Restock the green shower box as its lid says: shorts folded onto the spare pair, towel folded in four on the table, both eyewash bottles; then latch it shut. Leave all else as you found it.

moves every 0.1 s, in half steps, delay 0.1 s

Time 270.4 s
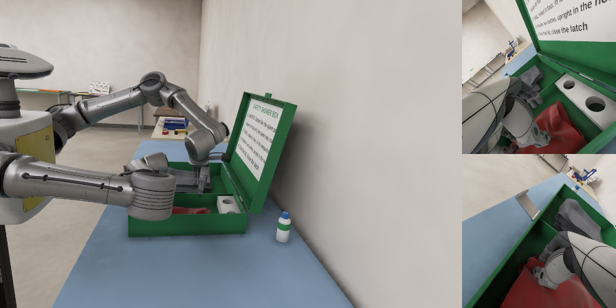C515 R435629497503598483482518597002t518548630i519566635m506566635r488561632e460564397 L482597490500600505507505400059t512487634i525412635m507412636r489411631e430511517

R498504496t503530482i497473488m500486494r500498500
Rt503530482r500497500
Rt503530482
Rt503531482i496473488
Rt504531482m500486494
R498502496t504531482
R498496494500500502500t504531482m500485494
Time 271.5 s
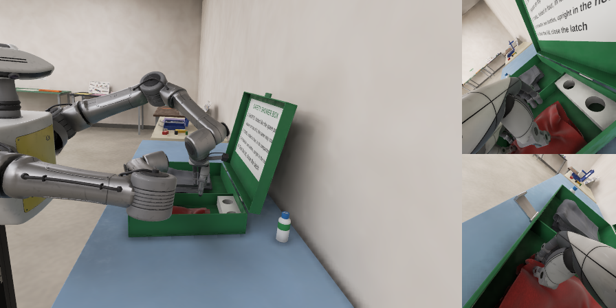C515 R435627496503599484482516597001t518548630i525566636m507565636r488560632e461563395 L482597490499600505507505400059t512487634i525412635m507412636r489411631e430511517

R500478494506500502500t504532481e501490486
R500478492506498502500t504533481i497471487m499485493r500498500e501494480
R499480490508498502500t504533481e501498476
R501478486508498502500t504533481
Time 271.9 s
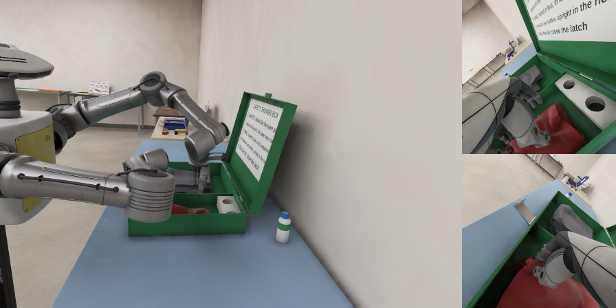C515 R435622495502599489482511598001t518548631i524566636m507564636r488559632e461561391 L482597490499600505507505400059t512487634i525412635m507412636r489411631e430511517

R501478482508498502500t504533481r500498499
R503478480508498502500t504533481m498484493
R503480478508498502500t504533480i496470486
R503480476508498502500t504533480
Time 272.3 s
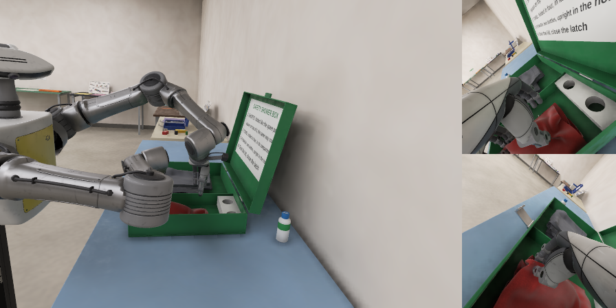C515 R436618491501600495480505598001t518548631i524566636m507565636r488558632e461560384 L482597490500600505507505400059t512487634i525412635m507412636r489411631e430511517

R501480476506496502500t504533480r500498500
R501486484504498502500t504533480
R500494494t504533480
Rt504533480
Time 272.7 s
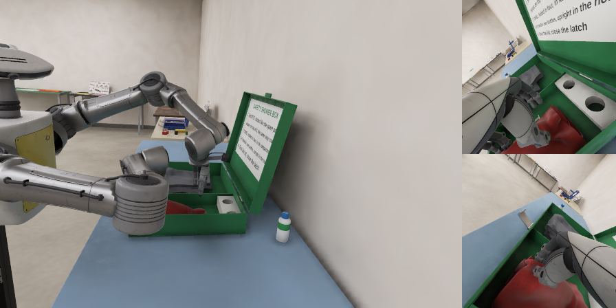C515 R437614487500600500479500598001t518548631i525566636m506564636r488557632e460559377 L482597490499600505507505400059t512487634i525412635m507412636r489411631e430511517

Rt504533480
Rt504533480
Rt504533480
Rt504533480
Rt504533480
Rt504533480
Rt504533480
Rt504533480
Rt504533480
Rt504533480
Rt504533480
Rt504533480
Rt504533480
Rt504533480
Rt504533480
R498506498498500498500t504533480
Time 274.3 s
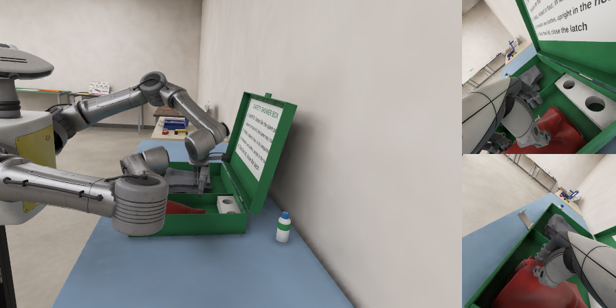C515 R437614487500600500479500598001t518548631i525566636m506564636r488557632e460559376 L482597490499600505507505400059t512487634i525412635m507412636r489411631e430511517

R496518496494500498500t504533480
R496526494492500498500t504533480
R496528494492502498500t504533480
R498526494492502496500t504533480
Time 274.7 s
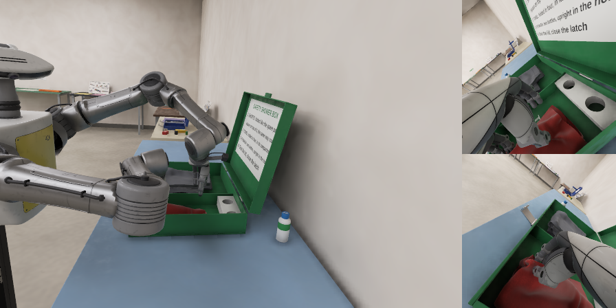C515 R436618486501600496479504598001t518548631i525566636m506564636r488557632e460560378 L482597490499600505507505400059t512487634i525412635m507412636r489411631e430511517

R498522496490502497500t504533480
R496520498490502499500t504533480
R496520500492500498500t504534480
R496518502494500498500t504534480
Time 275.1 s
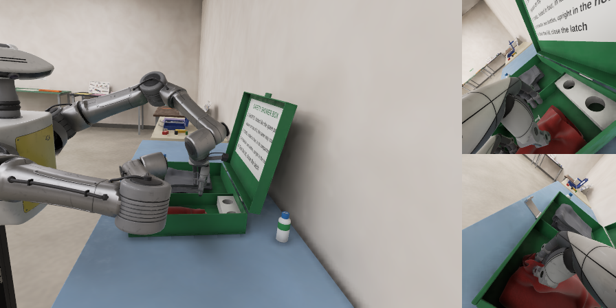C515 R436624485502599489481511598001t518548631i525566636m506564636r488557632e461562380 L482597490499600505507505400059t512487634i525412635m507412636r489411631e430511517

R496516502494502498500t504534480
R498518500494502498500t504534480m500484492
R498520500492500498500t504534480
R498520500492500498500t504534480
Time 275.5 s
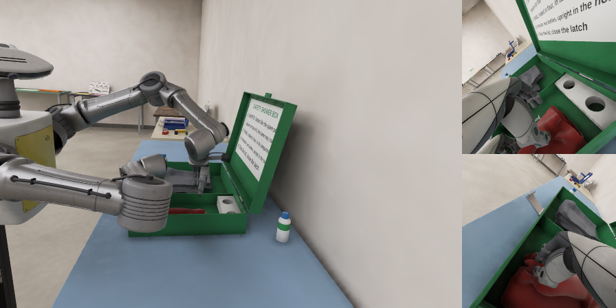C515 R436626485503599485482515597001t518548631i525566636m506564636r488556631e461562383 L482597490500600505507505400059t512487634i525412635m507412636r489411631e430511517

R500522500492502498500t504534480
R498522502492502498500t503530483i496472488m499486493r500501500
R498522506t501515493i498483493m500492496r500505500
R498522508500500502500t499496501i500495498m500499499r500509500
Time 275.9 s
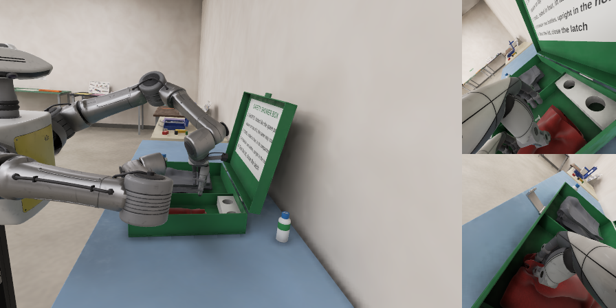C515 R436627486504598481483520597001t518547631i525565636m506563636r488555631e461561387 L482597490500600505507505400059t512487634i525412635m507412636r489411631e430511517

R498520506504500502500t498487503i500503499m501505500r500513501
R498518506506500502500t498490503i500503500m500503501r500510501
R498518506506500502500t498488502i500508501m500508501r501511501
R498516504504500502500m500508502
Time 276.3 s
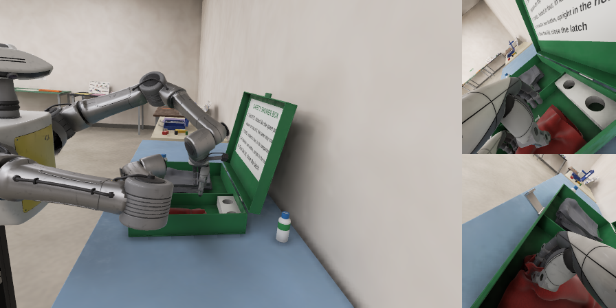C515 R435628488503599485482516597008t516537633i524561634m506562634r488565630e461563387 L482597490500600505507505400059t512487634i525412635m507412636r489411631e430511517

R498514506504500502500t498487501i501515502m500514502r500512501
R498514506504500502500t498490502i501514503m500511503r500507501
R498514506504500502500t498488501i501517502m500514503r500509501
R498512504t498489501i501514502m501511502
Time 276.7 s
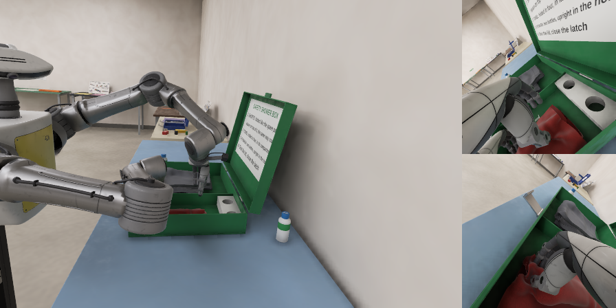C515 R435628489502599488482513598024t515530634i524568634m506572635r489575631e460565386 L482597490500600505507505400059t512487634i525412635m507412636r489411631e430511517

R498512504504500500500t498487500i501517501m501512501r500506500
R498512504t498489501i501513501m500506500r500499500
R500512504504500502500t498487501i501515501r499500500
R500510502t498486500i501511500m500499499r500501500
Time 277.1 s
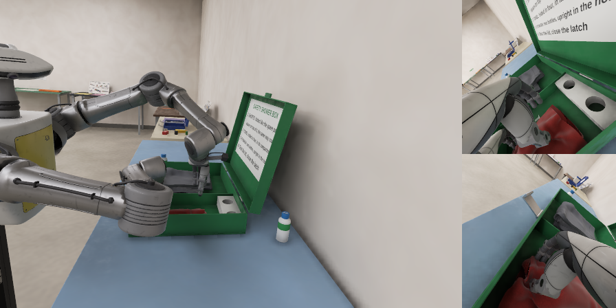C515 R435628491502599490482511598045t514523634i525584636m507584636r489580632e460567387 L482597490500600505507505400059t512487634i525412635m507412636r489411631e430511517

R500510502t498486500i500503500r500504500
R500510502504500500500t497484500i500497500m500501500r500505500
R500508502i499494500r500504500
R502508502t497484500i500498500m500504500r500505500
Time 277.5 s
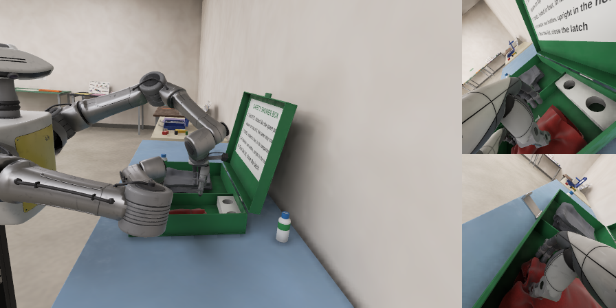C515 R434628492502600491483509598053t513517633i525588636m507584635r489584632e460568387 L482597490500600505507505400059t512487634i525412635m507412636r489411631e430511517

R502510502
R500510502504498502500t498485500i500503500m500504500r500504500
R500508500t498487500i500503500m500503500r500503500
R502508500t498485500i500505500m500505500r500505500
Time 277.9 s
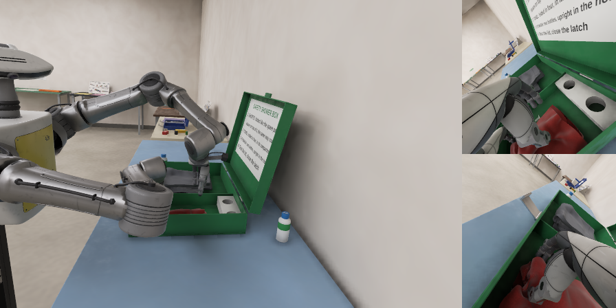C515 R434629493501600492482508598062t512510633i525588636m507588635r489589632e460568388 L482597490500600505507505400059t512487634i525412635m507412636r489411631e430511517

R502508500504500500500
R500508502t498486499i500505500m500505500r500505500
R500508502
hold
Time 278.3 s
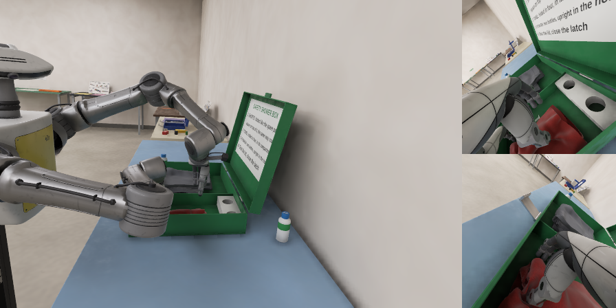C515 R434629495502600493482508598074t511503634i525594636m507593635r489594632e460569389 L482597490500600505507505400059t512487634i525412635m507412636r489411631e430511517

R502508498t499493499
R502508496504500502500t499495499
Rt499496499
Rt500497499
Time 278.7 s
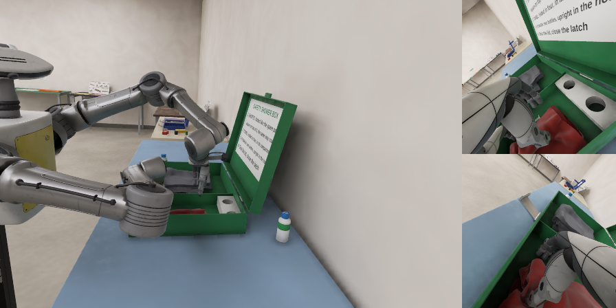C515 R434629495501600493483507598077t511502634i525595636m507594635r489595632e460569389 L482597490500600505507505400059t512487634i525412635m507412636r489411631e430511517

Rt500498500
Rt500499500
R500500498t500504501i500498500m500498500r500497500
R500488498t500502501i500501500m500501500r500501500
R500478498504500502500t501503501
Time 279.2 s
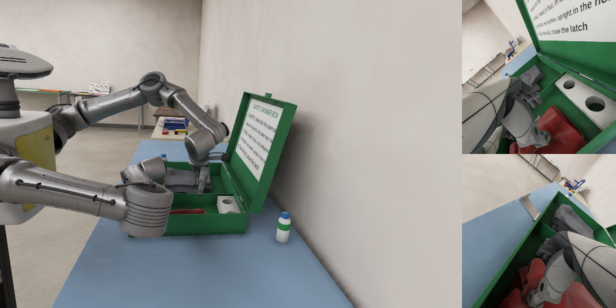C515 R434628495501600493483507598075t511503633i525595636m507594635r489595632e460569389 L482597490500600505507505400059t512487634i525412635m507412636r489411631e430511517

R498472500506500502500t501503500
R496470500m500502500e502484494
R496470502504500500500r500501500e502480498
R498470502504500500500t500501500i500498500m500499500r500499500
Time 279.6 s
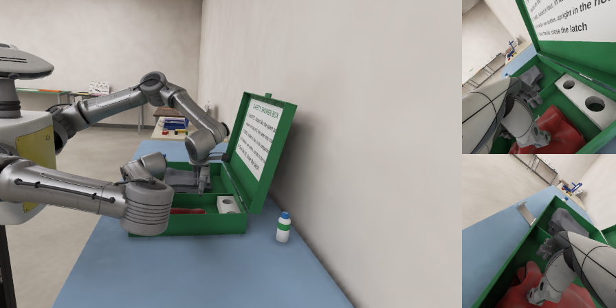C515 R434623495501600496483504598073t511507634i525596636m507596635r489596632e460566387 L482597490500600505507505400059t512487634i525412635m507412636r489411631e430511517

R498470502t500504500r500495500
R498472502504498502500t500502500i499500500r500499500
R496472504t500502500i500498500m500497500r500498500
R496472506504500500500t500503500i500496500m500495500r500497500
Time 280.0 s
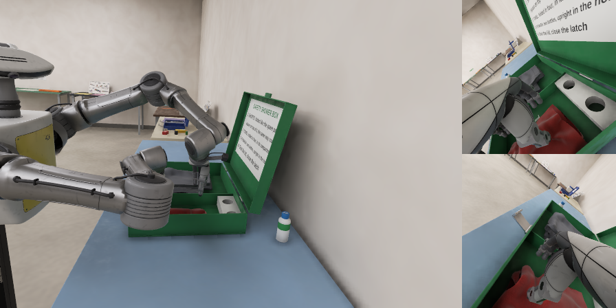C515 R434617495500600498482502598069t512509634i525594636m507595635r489594632e461562386 L482597490499600505507505400059t512487634i525412635m507412636r489411631e430511517

R496472506
R496478504t500503500i500499500m500499500
Rt501512500i500495500m500497500
Rt500502500i500499500m500499500
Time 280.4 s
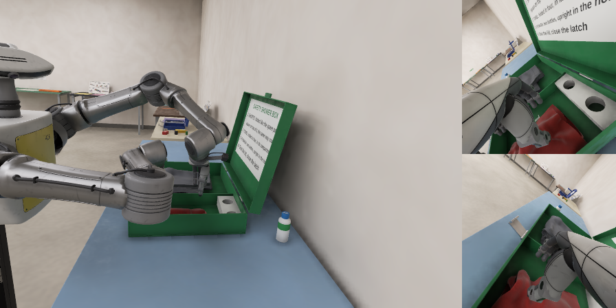C515 R434612496500600500482500598062t512512634i525591636m507590635r489590632e461559387 L482597490499600505507505400059t512487634i525412635m507412636r489411631e430511517

Rt500498500
Rm500501500
hold
Rt500501500i500498500m500498500r500498500 L496500502t500498500i500502500m500502500r500502500
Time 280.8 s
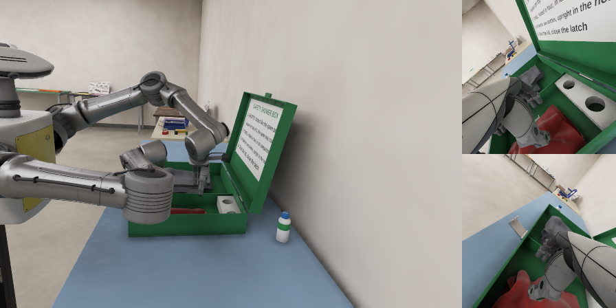C515 R434612496500600500482500598061t512513634i525589636m507589635r489590632e461559387 L482597490499600505507505400059t512487634i525412635m507412636r489411631e430511517

R498500506t500504500m500499500 L493506520498498500500t500494500
R497500512498500500500t501512499i499494499m500497499r500495500 L490512541496494498500t500498500i500501500r500501500
R495502514496500500500t500502500i500498500m500497500r500498500 L491518551494494498500t500498500i500501500r500503500
R495504514496500498500t500502500i500496500m500495500r500496500 L489520549492494498500t500491499i499506499m500504499r500505500
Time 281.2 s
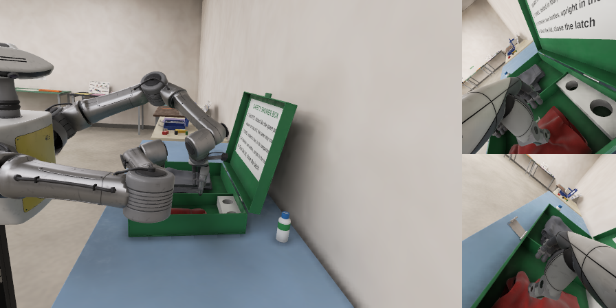C515 R433612498500600499482501598051t513519634i524585635m507587635r489587632e461559389 L481599496500600503510503401054t513484634i525413635m507413636r489412631e430511521

R497506510496500498500t500499500i500497500m500496500r500496500 L488522543494494500500t500499500i500502500m500502500r500501500
R496508508t500509499i500495500m500499500r500494500 L490524539494494500500t500498500i500503500m500504500r500503500
R496508506498500500500t502524495i499488498m500495499 L494526534494494498500t500497500i500502500m500501500r500503500
R496510506496500500500t500500501i500498500m500497500 L494528530494494498500t501487498i499507499m500503499r500506500
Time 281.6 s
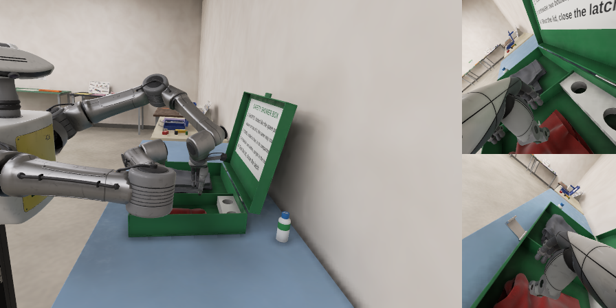C515 R433614500501600496482504598043t514523633i525581635m507583635r489582632e461559392 L479604505500600498514498401048t513481634i525417635m507417635r489416631e428513531

R496510504496500498500t499496501i500498500m500496500r500496500 L494528526496494500500t500499500i500502500m500502500r500502500
R496510502496500498500t498493502i501502501m500499501 L493530522496496500500t500500501i500503500m500504500r500503500
R498512500t500506499i500497500m500499500 L493534518496498498500m500504501r500502500
R498516498t500500501i501500500m500499500 L495536514t500493499i500503500m500501500r500504500
